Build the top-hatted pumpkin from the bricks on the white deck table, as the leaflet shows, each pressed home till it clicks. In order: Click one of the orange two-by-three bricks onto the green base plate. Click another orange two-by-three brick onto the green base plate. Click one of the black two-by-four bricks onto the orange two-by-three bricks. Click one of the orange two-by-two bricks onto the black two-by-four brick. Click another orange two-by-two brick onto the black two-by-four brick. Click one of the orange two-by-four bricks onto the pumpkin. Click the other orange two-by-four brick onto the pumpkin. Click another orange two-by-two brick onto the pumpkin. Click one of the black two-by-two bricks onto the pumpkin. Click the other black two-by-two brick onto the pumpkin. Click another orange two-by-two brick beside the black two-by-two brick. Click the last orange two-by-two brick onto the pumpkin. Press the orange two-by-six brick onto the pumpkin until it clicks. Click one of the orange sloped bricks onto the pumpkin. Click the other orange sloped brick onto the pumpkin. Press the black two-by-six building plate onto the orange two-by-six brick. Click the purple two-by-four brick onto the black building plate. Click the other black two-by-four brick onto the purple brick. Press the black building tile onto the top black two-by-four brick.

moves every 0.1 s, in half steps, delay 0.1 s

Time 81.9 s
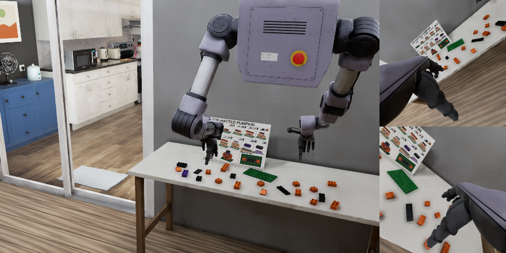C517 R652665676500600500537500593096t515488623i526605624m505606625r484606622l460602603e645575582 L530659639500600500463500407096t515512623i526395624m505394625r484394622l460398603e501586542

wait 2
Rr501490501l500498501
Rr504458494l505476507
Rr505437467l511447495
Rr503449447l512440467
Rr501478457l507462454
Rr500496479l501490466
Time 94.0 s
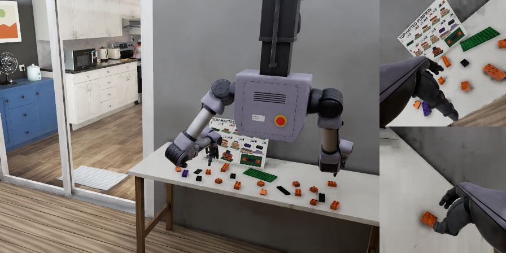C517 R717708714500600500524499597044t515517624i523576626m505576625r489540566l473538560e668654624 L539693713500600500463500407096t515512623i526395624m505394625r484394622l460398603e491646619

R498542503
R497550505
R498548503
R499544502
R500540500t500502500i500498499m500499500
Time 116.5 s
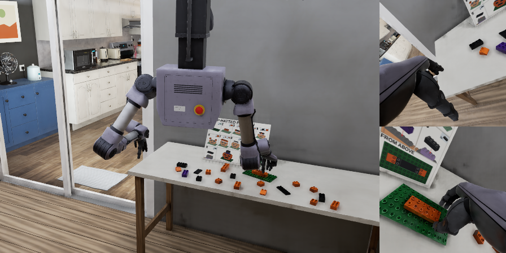C517 R624716737498600503568499573044t516517624i523576626m505576625r489541566l473537559e579662642 L434693735500600500482500402096t515512623i526395624m505394625r484394622l460398603e406646633

R582492416497542501500
R587496412498546499500
R589500413498546499500
R590500412497548501500
R590500412497548501500
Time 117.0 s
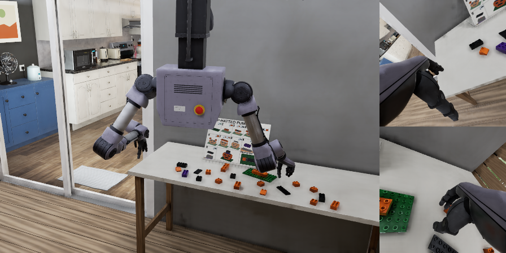C517 R647715714499600502591500540044t515517624i523576626m505576625r489541566l473537559e594657627 L434693735500600500482500402096t515512623i526395624m505394625r484394622l460398603e405646633

R591500410498548499500
R590500412498546499500
R591500410498548499500
R588498415498546499500
R580500420498542499500
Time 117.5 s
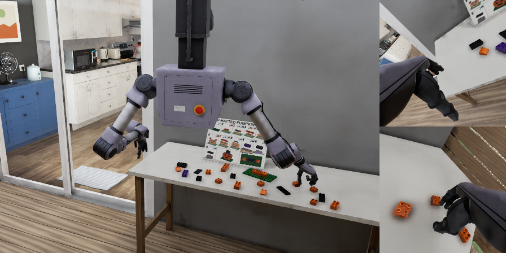C517 R671715689499600502600501497044t515517624i523576626m505576625r489541566l473537559e610646618 L434693735500600500482500402096t515512623i526395624m505394625r484394622l460398603e405646633

R571500428496536500500
R558500442496530500500
R538498464498520499500
R518500481500512500500
R508500491
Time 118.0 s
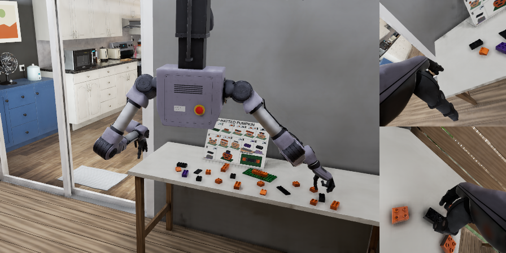C517 R686714674500600500595501470044t516517624i523576626m505576625r489541566l473537559e619638616 L434693735500600500482500402096t515512623i526395624m505394625r484394622l460398603e406646633

hold
R500500500
hold
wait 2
R499516502
R497532501
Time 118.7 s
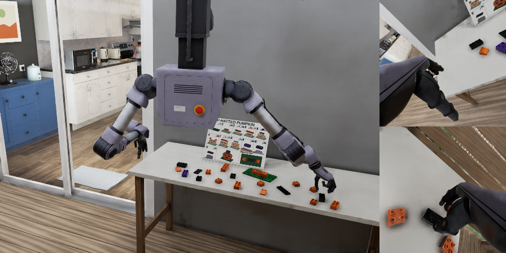C517 R687714673499600500595501468044t516517624i523576626m505576625r489541566l473537559e620637616 L434693735500600500482500402096t515512623i526395624m505394625r484394622l460398603e406646633

R497538501
R498538499t499502500i500497500m500499500
R500530500t499505500i499494500m500495500
R500522500t500508500i499491500m500492500
R500512500t500510500i499490500m500490500
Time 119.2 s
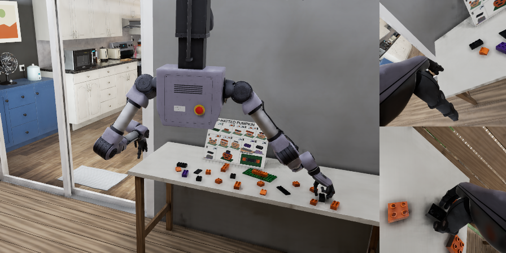C517 R686723673499600500595501469040t515519624i523573626m505575625r489541566l473537559e615643621 L434693735500600500482500402096t515512623i526395624m505394625r484394622l460398603e406646633

Rt500511500i499494500m500489500
Rt500500499i500497499m500499500
Rt502513496i499492497m500495497r500500499l500500499
Rt503526491i499486495m500489494r500500497l500500497
Rt504536486i499482494m500485493
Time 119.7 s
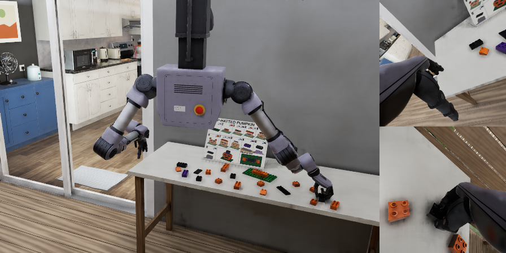C517 R686725673499600500595501469028t515524624i522566625m505567625r489541566l473537559e614644622 L434693735500600500482500402096t515512623i526395624m505394625r484394622l460398603e406646633

Rr500500497
Ri498482494m500485494r500500497l500500498
R497496501l500500498
R493486503500498500500r500500497l500500498
R478476510500490500500l500501498
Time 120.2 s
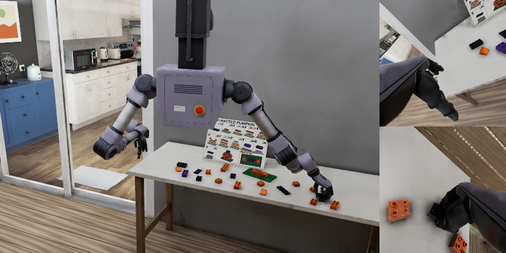C517 R686725673499600500595501469025t514526624i522566625m505567625r489541561l473537555e614644622 L434693735500600500482500402096t515512623i526395624m505394625r484394622l460398603e406646633

R455470520500482500500i498481494r500501497l500501498
R428474534500474500500
R405478550500464500500t505533487r500501498l500501498
R391486561499460502500
R387488568499458502500
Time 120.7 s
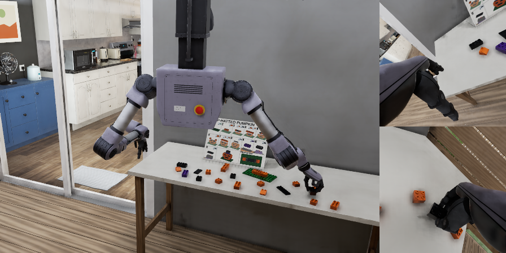C517 R671718681500600500599500488025t514526624i522566625m505567625r488542557l473539552e611644613 L434693735500600500482500402096t515512623i526395624m505394625r484394622l460398603e406646633

R389490576502454501500r500501499l500501499
R396490580502454501500
R401490588500456500500
R406490595499456502500
R413490602501454503500
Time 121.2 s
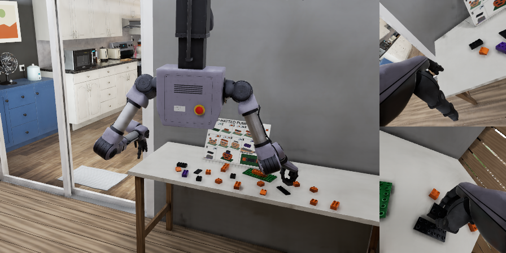C517 R643715702500600499596500529025t514526624i522566626m505567625r488543556l472540551e593655617 L434693734500600500482500402096t515512623i526395624m505394625r484394622l460398603e406646633

R423490605502456501500
R430492610502456501500
R433494612501458503500
R446498598501464503500
R459506580502470501500
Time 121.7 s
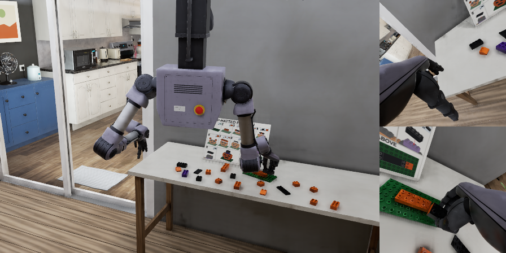C517 R622713731499600499576501565025t514526624i522566626m505567625r488543556l472540551e577662638 L434693735500600500482500402096t515512623i526395624m505394625r484394622l460398603e406646633

R472512555500478500500
R482512534500486500500
R492508514
R498506503502498501500
hold
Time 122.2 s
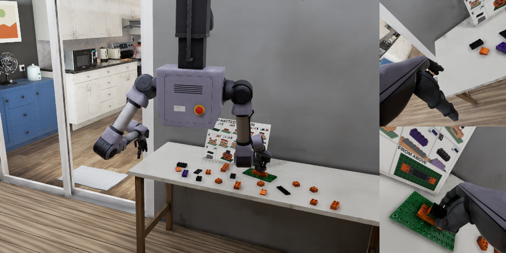C517 R615715745499600499564501577025t514526624i522566626m505567625r488543556l472540551e572662650 L434693735500600500482500402096t515512623i526395624m505394625r484394622l460398603e406646633

hold
hold
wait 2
Rt506534487
hold
hold
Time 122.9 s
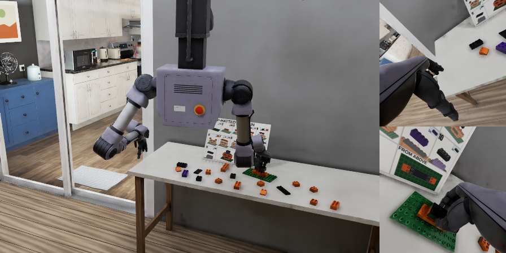C517 R615715745499600500563501577025t515526624i522566626m505567625r488543556l472540551e572662650 L434693735500600500482500402096t515512623i526395624m505394625r484394622l460398603e406646633

R498508499
R497516501503500499500
R497518498
R497512498
R499510497
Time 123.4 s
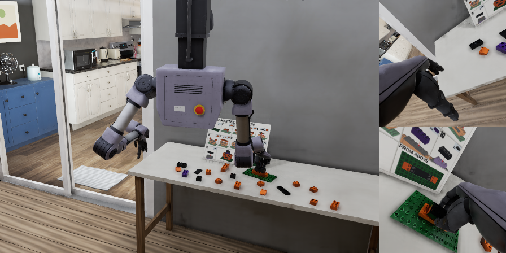C517 R615717745499600501563500577025t516526624i522567626m505567625r488543556l472540551e572662649 L434693735500600500482500402096t515512623i526395624m505394625r484394622l460398603e406646633

R498514496499502502500
R497520493
R496526491496500502500
R494530487t504534487
R494532487
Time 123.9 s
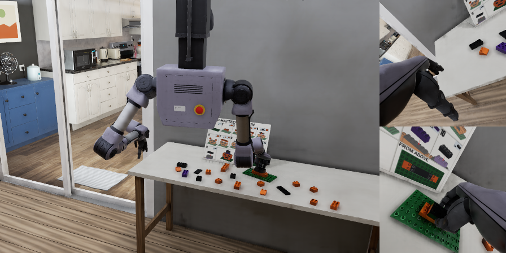C517 R615718745499600501564500577025t515526624i522566625m505566624r488543556l472540551e572662649 L434693735500600500482500402096t515512623i526395624m505394625r484394622l460398603e406646633

hold
hold
R497514493t503526491i499486496m500489496
R499502497500500500500t501509498i500495499m500496499
R498500499t500499500i500501500m500499500
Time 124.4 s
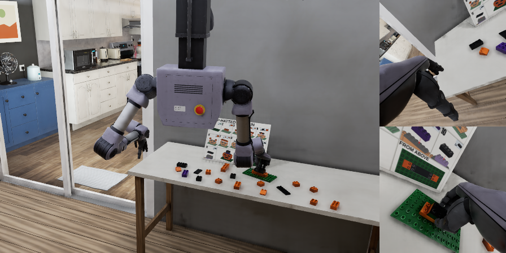C517 R615719745499600500564501577026t515525624i522566625m505566624r488543556l472540551e572662649 L434693735500600500482500402096t515512623i526395624m505394625r484394622l460398603e406646633

Rm500501500
R500502500
Rt500500499i500501500m500501500
Rt500498500i500503500m500503500
R500500500t500494500i501507500m500508500r500499503l500499502
Rt500492500i501508500m500509500r500499505l501498505
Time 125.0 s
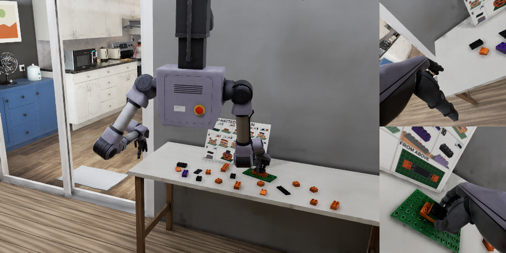C517 R615719745499600501564500577033t515522624i523570626m505570625r488543556l472540551e572662649 L434693735500600500482500402096t515512623i526395624m505394625r484394622l460398603e406646633

Rt500495500m500506500r500499505l501498506
Rt500499500m500501500r500499506l500499505
Rr500499505l500500504
Rr500499504
hold
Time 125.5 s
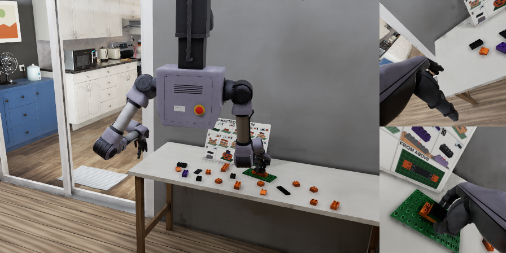C517 R615719745499600501564500577045t515517624i523577626m505576625r489541565l473538558e572662649 L434693735500600500482500402096t515512623i526395624m505394625r484394622l460398603e406646633

hold
R501488498500502500500
R503474495500504500500
R514466480500510500500
R527468463498520499500
R546478434498534499500
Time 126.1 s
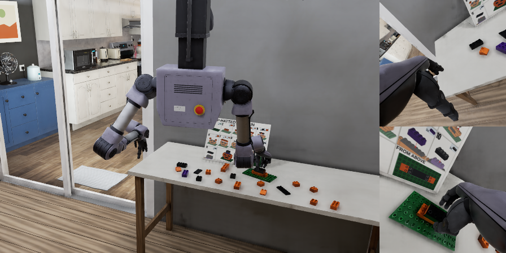C517 R616714743499600501566500575044t515517624i523577626m505576625r489540566l473538559e572662647 L434693735500600500482500402096t515512623i526395624m505394625r484394622l460398603e406646633

R560490412500546500500
R568498398500552500500
R576502389499558502500
R578506388497558501500
R577506390498558499500
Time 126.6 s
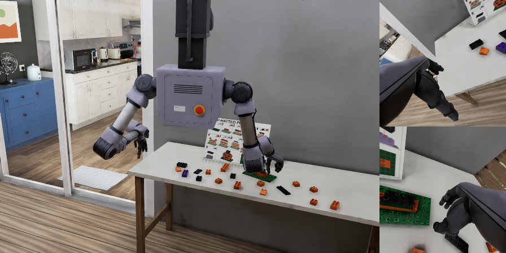C517 R631711719499600501591501541044t515517624i523577626m505576625r489540566l473538559e583661631 L434693735500600500482500402096t515512623i526395624m505394625r484394622l460398603e405646633

R576506389498558499500
R576508389498556499500
R578508388497558501500
R576506389497558501500
R574504392498556499500
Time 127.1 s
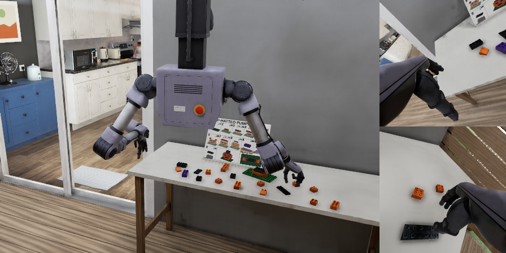C517 R652713689499600501599501488044t515517624i523577626m505576625r489540566l473538559e600651614 L434693735500600500482500402096t515512623i526395624m505394625r484394622l460398603e405646633

R569506399498552499500
R562504409497546501500
R549502429497538501500
R533502452498526499500
R518502474498514499500
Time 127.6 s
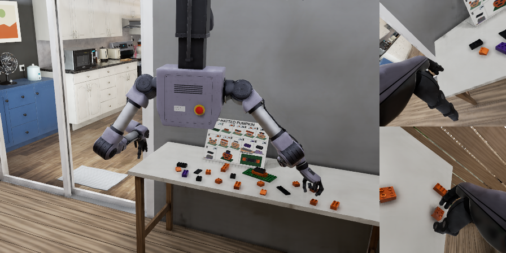C517 R669714663500600500584500446044t515517624i523577626m505576625r489540566l473538559e616636606 L434693735500600500482500402096t515512623i526395624m505394625r484394622l460398603e405646633

R507502488499506502500
hold
hold
hold
hold
hold
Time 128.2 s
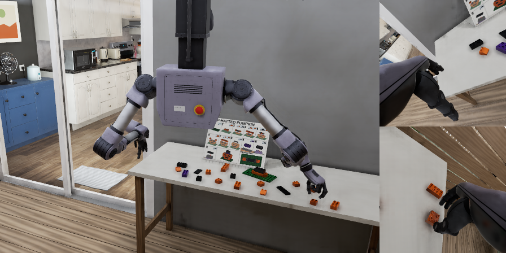C517 R671715660499600500580501440044t515517624i523577626m505576625r489540566l473538559e618634606 L434693735500600500482500402096t515512623i526395624m505394625r484394622l460398603e406646633

R498514499
R498530499
R496540500
R499538502t500501501i500497500m500499501
R500532500t500505501i499494500m500496501
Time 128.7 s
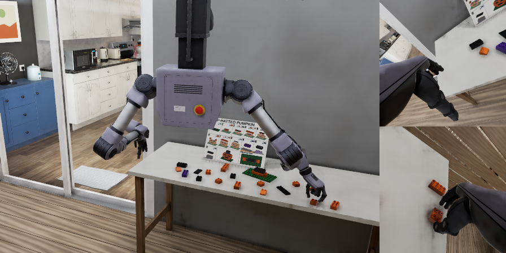C517 R671721659499600500580501440044t515517624i523577626m505576625r489540566l473538559e615639608 L434693735500600500482500402096t515512623i526395624m505394625r484394622l460398603e406646633

R500522500t500508500i499491500m500492500
R500512500t500511500i499490500m500490500
R500504500t500511500i499494500m500489500
Rt500500499i500498500m500499500
Rt502513496i499492498m500495497r500500499l500500499
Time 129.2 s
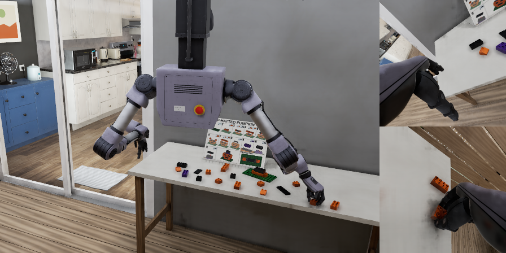C517 R671725659499600500580501440028t514524626i522568626m505567627r489540566l473538559e611643610 L434693735500600500482500402096t515512623i526395624m505394625r484394622l460398603e406646633

Rt503526491i499486495m500489494r500500497l500500497
Rt504535486i499482493m500484492
R500498500r500500497
R498490503500498500500t504535487i498481494m500484494r500500497l500500498
R491480511500494500500l500500498
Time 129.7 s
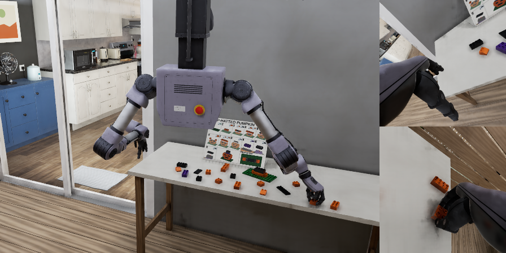C517 R671725660499600500580501440025t514526624i522566625m505567625r489540562l473538556e611643610 L434693735500600500482500402096t515512623i526395624m505394625r484394622l460398603e406646633

R480470530500484500500t505534486r500500497l500500498
R464466553500474500500l500501498
R445468577500464500500r500501497l500501498
R429474595500456500500
R423478605500452500500t505533487r500501498l500501498
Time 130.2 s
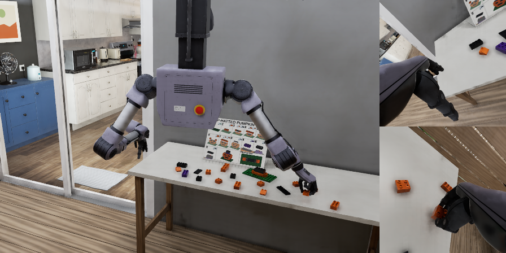C517 R661716673500600500592500460025t514527624i522567626m505567625r488541558l473539553e609644609 L434693735500600500482500402096t515512623i526395624m505394625r484394622l460398603e406646633

R423480605500452500500
R422480607502450501500
R423480605502450501500t504533487r500501499l500501499
R423480605502450501500
R421480609502450501500
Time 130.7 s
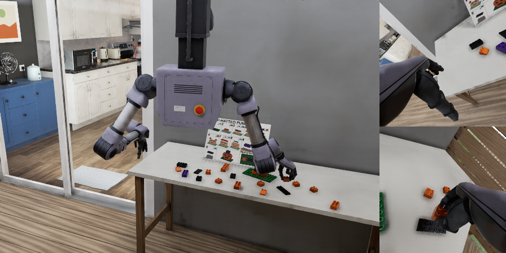C517 R641711702500600499600500505025t515526624i522567626m505567625r488542556l472540551e592657621 L434693735500600500482500402096t515512623i526395624m505394625r484394622l460398603e406646633

R423480610500450500500
R424480608500450500500
R423482605502450501500t504532488i499482494
R423486605502450501500
R426494600502452501500
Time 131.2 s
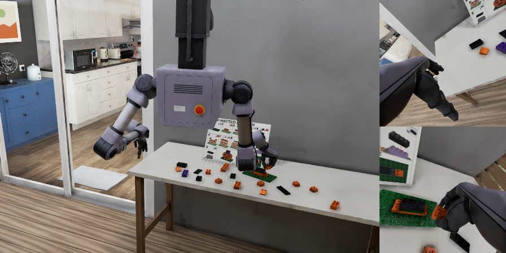C517 R620706731500600499587501550025t514526624i522567626m505567625r488543556l472540551e574663640 L434693735500600500482500402096t515512623i526395624m505394625r484394622l460398603e406646633

R433504593502456501500
R449518570502464501500
R464530548502472501500
R481532524500482500500
R492526509500490500500
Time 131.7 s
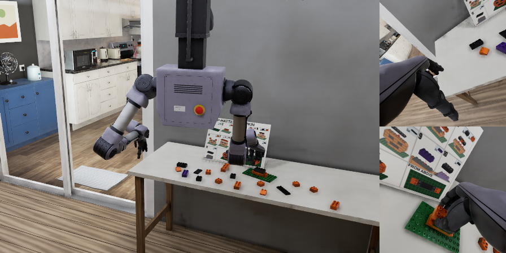C517 R606709751500600500565500576025t514526624i522567626m505567625r488543556l472540551e564662655 L434693735500600500482500402096t515512623i526395624m505394625r484394622l460398603e406646633

R499514502
hold
R501502498502500501500
hold
hold
